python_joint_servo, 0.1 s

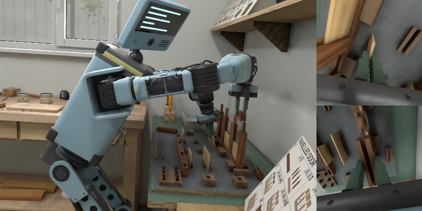R joints 132 16 -90 68 101 -98 -37, 591 -86 262, 0 0 -100, 100 1 0, 21. L joints 123 32 -105 109 -105 78 1, 518 132 94, 25 6 -97, -95 -19 -25, 5. Torso joints 391. Base. Camera 226 -1318 504, 1 98 -18, 100 0 6
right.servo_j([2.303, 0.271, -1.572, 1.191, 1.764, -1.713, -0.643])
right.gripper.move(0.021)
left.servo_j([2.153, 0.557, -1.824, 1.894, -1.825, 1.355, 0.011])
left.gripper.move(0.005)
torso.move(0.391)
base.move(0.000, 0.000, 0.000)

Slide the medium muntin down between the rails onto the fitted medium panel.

right.gripper.move(0.000)
left.servo_j([2.197, 0.568, -1.784, 1.896, -1.755, 1.395, -0.027])
left.gripper.move(0.000)
